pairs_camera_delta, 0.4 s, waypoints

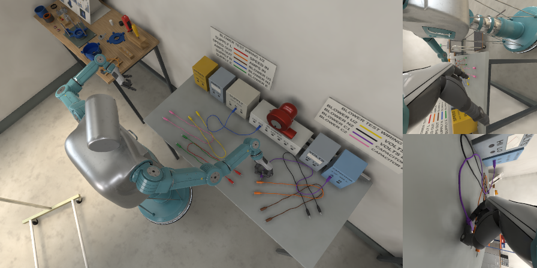R 340 239 1350, -13 83 55, 92 31 -25, 5, tips 17 32 106, 18 62 107, 6 43 74. L -443 -330 1538, 68 8 73, -36 -83 42, 72, tips 15 12 123, 15 -105 124, 6 -44 74. Base. Camera 1358, -11 -41 -91

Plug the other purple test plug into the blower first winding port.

R: position x=+0 y=+1 z=+1 rotation rx=+0.0 ry=-0.2 rz=+0.1 grip=-5 thumb thumb_x=+0 thumb_y=+2 thumb_z=+0 index index_x=+0 index_y=-5 index_z=+0 middle middle_x=+0 middle_y=+0 middle_z=+0 | L: position x=+0 y=+0 z=+0 grip=-1 thumb thumb_x=+0 thumb_y=+0 thumb_z=+0 index index_x=+0 index_y=+0 index_z=+0 middle middle_x=+0 middle_y=+0 middle_z=+0 | base forward=+0 left=+0 turn_left=+0.0
